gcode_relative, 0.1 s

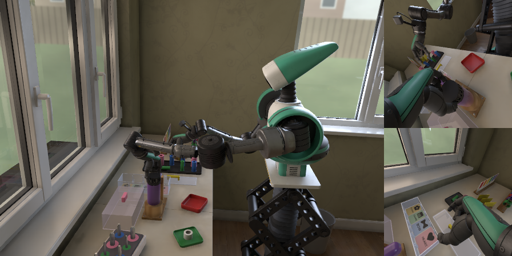R 542 -187 936, 39 32 -86, 63 -78 0, 42, tips 15 8 124, 15 85 125, 6 44 74, -10 40 66, -21 39 59. L 567 92 940, 0 0 -100, 41 91 0, 32, tips 15 -15 124, 16 -80 126, 6 -44 71, -10 -40 63, -21 -40 56. Base. Camera 274 1235 1563, 11 -94 -32, -99 -13 4

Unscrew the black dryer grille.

T1 G91 G1 X0.0 Y0.0 Z0.0 A0.0 B0.0 C0.0 S41.5
T2 G91 G1 X0.1 Y1.2 Z0.1 A0.0 B0.0 C9.0 S17.4
T2 M100 (thumb) -0.9 3.8 1.9
T2 M100 (index) -1.6 -3.4 2.0
